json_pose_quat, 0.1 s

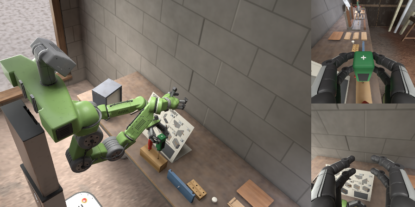R 647 -225 1324, 89 16 -42, 17 -98 0, 37, tips 18 -27 147, 18 26 147, -18 27 147, -18 -27 147. L 536 -235 1068, -3 -88 -48, -100 4 -1, 35, tips 18 25 146, 18 -25 145, -18 -24 145, -18 26 146. Base. Camera -277 -950 2340, 53 52 -67, 75 -65 8
{"right": {"position": [0.647, -0.225, 1.324], "rotation": [0.046, -0.840, -0.074, -0.535], "gripper": 0.037, "thumb": [0.018, -0.027, 0.147], "index": [0.018, 0.026, 0.147], "middle": [-0.018, 0.027, 0.147], "ring": [-0.018, -0.027, 0.147]}, "left": {"position": [0.536, -0.235, 1.068], "rotation": [0.366, 0.593, -0.622, 0.357], "gripper": 0.035, "thumb": [0.018, 0.025, 0.146], "index": [0.018, -0.025, 0.145], "middle": [-0.018, -0.024, 0.145], "ring": [-0.018, 0.026, 0.146]}, "base": [0.000, 0.000, 0.000]}

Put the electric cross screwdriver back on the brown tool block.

{"right": {"rotation": [0.045, -0.840, -0.074, -0.535], "gripper": 0.038}, "left": {"position": [0.537, -0.235, 1.059], "rotation": [0.365, 0.593, -0.622, 0.358], "gripper": 0.020, "thumb": [0.018, -0.012, 0.128], "index": [0.017, 0.024, 0.116], "middle": [-0.019, 0.026, 0.112], "ring": [-0.019, -0.024, 0.117]}}
